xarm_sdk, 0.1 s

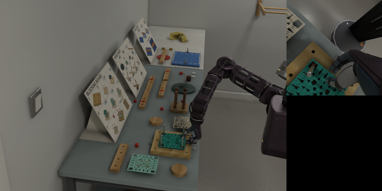R 467 -47 46, 66 12 -74, -73 -13 -67, 16, tips 13 25 104, 20 53 105, 5 54 105, -8 34 55, -18 33 49. Base. Camera 203 1383 991, 29 -85 -44, -94 -34 3
arm.set_servo_cartesian([467.0, -46.5, 46.2, -138.0, -0.1, -79.9])
arm.set_gripper_position(165)
arm.move_thumb(12.8, 25.4, 104.0)
arm.move_index(19.5, 53.5, 105.2)
arm.move_middle(5.4, 53.8, 105.4)
arm.move_ring(-8.0, 34.0, 55.1)
arm.move_little(-17.9, 33.0, 49.1)
base.move(0.0, 0.0, 0.0)

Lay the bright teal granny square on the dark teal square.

arm.set_servo_cartesian([470.8, -45.2, 45.9, -138.0, -0.1, -79.9])
arm.set_gripper_position(172)
arm.move_thumb(12.5, 24.9, 104.1)
arm.move_index(19.6, 53.1, 105.2)
arm.move_middle(5.4, 53.8, 104.7)
arm.move_ring(-8.0, 33.9, 54.6)
arm.move_little(-17.3, 33.1, 49.8)
base.move(0.1, 0.2, 0.0)
